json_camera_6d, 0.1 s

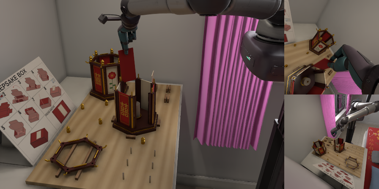R -68 -182 1100, 7 84 53, -29 -49 82, 0, tips 15 39 125, 16 52 126, 7 45 65, -10 43 58, -21 41 53. Base. Camera 696, 0 -88 -48
{"arm": {"position": [-0.068, -0.182, 1.100], "rotation": [-0.953, 0.212, -0.215, -0.294, -0.493, 0.819], "gripper": 0.000, "thumb": [0.015, 0.039, 0.125], "index": [0.016, 0.052, 0.126], "middle": [0.007, 0.045, 0.065], "ring": [-0.010, 0.043, 0.058], "little": [-0.021, 0.041, 0.053]}, "base": [0.000, 0.000, 0.000]}

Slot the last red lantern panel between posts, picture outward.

{"arm": {"position": [-0.058, -0.177, 1.107], "rotation": [-0.956, 0.155, -0.247, -0.292, -0.485, 0.825], "gripper": 0.000, "thumb": [0.016, 0.047, 0.122], "index": [0.017, 0.044, 0.123], "middle": [0.007, 0.044, 0.065], "ring": [-0.010, 0.042, 0.058], "little": [-0.020, 0.041, 0.053]}, "base": [0.000, 0.000, 0.000]}
